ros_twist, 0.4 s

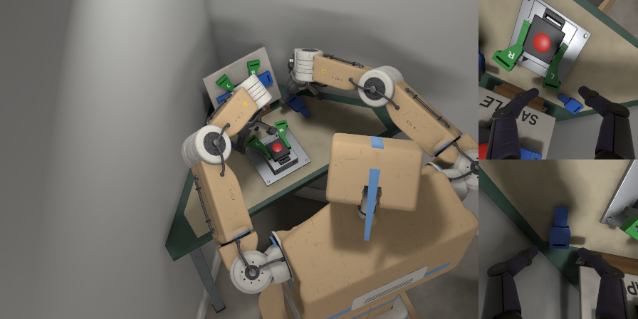R 549 -76 48, 17 6 -98, -30 95 0, 65, tips 0 -41 146, 0 40 146. L 453 113 94, 2 1 -100, -61 79 -1, 65, tips 0 41 146, 0 -40 146. Base. Camera -419 370 1877, 42 -10 -90, -40 -91 -8

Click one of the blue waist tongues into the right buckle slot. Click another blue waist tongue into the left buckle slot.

right_twist: {linear: {x: 0.002, y: 0.001, z: -0.003}, angular: {x: 0.00, y: 0.00, z: 0.00}}
right_gripper: {position: 0.065}
right_thumb: {thumb_x: 0.000, thumb_y: 0.000, thumb_z: 0.000}
right_index: {index_x: 0.000, index_y: 0.000, index_z: 0.000}
left_twist: {linear: {x: 0.039, y: 0.130, z: -0.037}, angular: {x: 0.20, y: -0.10, z: 1.77}}
left_gripper: {position: 0.065}
left_thumb: {thumb_x: 0.000, thumb_y: 0.000, thumb_z: 0.000}
left_index: {index_x: 0.000, index_y: 0.000, index_z: 0.000}
cmd_vel: {linear: {x: 0.000, y: 0.000}, angular: {z: 0.000}}
